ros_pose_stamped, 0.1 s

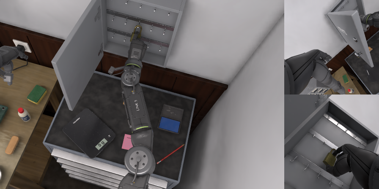R 848 -81 433, 79 15 -59, 60 -3 80, 15, tips 13 30 102, 12 77 105, 5 37 53, -9 36 47, -18 35 43. L 526 220 574, 0 0 -100, -100 0 0, 81, tips 13 10 103, 18 -89 104, 3 -89 105, -11 -90 102, -24 -88 86. Camera 170 -210 1351, 45 4 -89, 26 -96 9
right_pose: {position: {x: 0.8480, y: -0.0806, z: 0.4329}, orientation: {x: 0.617, y: 0.644, z: 0.368, w: 0.264}}
right_gripper: {position: 0.0147}
right_thumb: {thumb_x: 0.0132, thumb_y: 0.0297, thumb_z: 0.1024}
right_index: {index_x: 0.0124, index_y: 0.0766, index_z: 0.1051}
right_middle: {middle_x: 0.0052, middle_y: 0.0375, middle_z: 0.0529}
right_ring: {ring_x: -0.0089, ring_y: 0.0356, ring_z: 0.0474}
right_little: {little_x: -0.0183, little_y: 0.0348, little_z: 0.0430}
left_pose: {position: {x: 0.5258, y: 0.2200, z: 0.5745}, orientation: {x: 0.707, y: -0.707, z: 0.000, w: 0.001}}
left_gripper: {position: 0.0806}
left_thumb: {thumb_x: 0.0126, thumb_y: 0.0103, thumb_z: 0.1033}
left_index: {index_x: 0.0177, index_y: -0.0890, index_z: 0.1043}
left_middle: {middle_x: 0.0034, middle_y: -0.0895, middle_z: 0.1053}
left_ring: {ring_x: -0.0105, ring_y: -0.0901, ring_z: 0.1021}
left_little: {little_x: -0.0237, little_y: -0.0879, little_z: 0.0858}

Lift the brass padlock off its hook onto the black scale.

right_pose: {position: {x: 0.8470, y: -0.0799, z: 0.4296}, orientation: {x: 0.609, y: 0.637, z: 0.383, w: 0.276}}
right_gripper: {position: 0.0166}
right_thumb: {thumb_x: 0.0132, thumb_y: 0.0257, thumb_z: 0.1024}
right_index: {index_x: 0.0124, index_y: 0.0746, index_z: 0.1051}
right_middle: {middle_x: 0.0052, middle_y: 0.0375, middle_z: 0.0539}
right_ring: {ring_x: -0.0091, ring_y: 0.0357, ring_z: 0.0473}
right_little: {little_x: -0.0179, little_y: 0.0348, little_z: 0.0438}
left_pose: {position: {x: 0.5251, y: 0.2198, z: 0.5748}, orientation: {x: 0.707, y: -0.707, z: 0.000, w: 0.000}}
